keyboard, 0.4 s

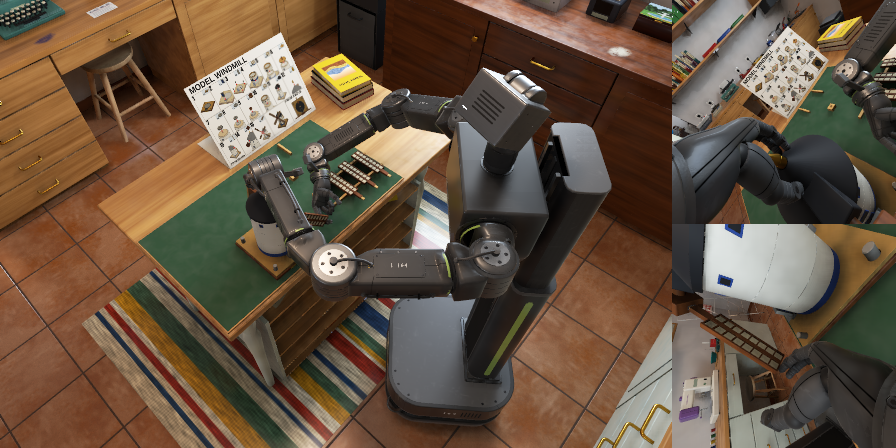R -48 1118 897, 61 -12 -78, -50 70 -51, 50, tips 13 8 105, 20 71 106, 5 71 105, -8 34 55, -18 33 50. L -219 975 852, -1 100 1, 45 1 -89, 41, tips 11 -13 104, 20 -66 105, 5 -68 105, -8 -35 53, -18 -33 47. Base. Camera 1226, -3 80 60, 100 3 0

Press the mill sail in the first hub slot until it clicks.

R> a7 r10 s7 L> d2 f3 w2 x14
